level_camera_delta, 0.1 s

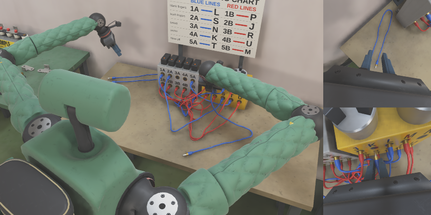R 219 957 1254, 21 86 47, 91 0 -41, 12. L -264 896 1537, 42 91 8, 20 0 -98, 27. Base. Camera 1076, -2 65 76, 100 3 0

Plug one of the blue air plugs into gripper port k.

R501500502499500500488 L500500500 B500500500
